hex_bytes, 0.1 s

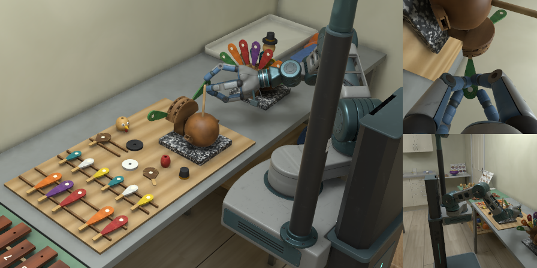R 87 968 1706, -96 27 1, -24 -86 44, 21, tips 0 -7 156, 14 0 156, 0 33 157, -32 0 157. Base. Camera 1114, 3 56 83, 100 -6 0

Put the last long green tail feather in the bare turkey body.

8097F5810800800800F6B800800800800800800800800800800800800800800800
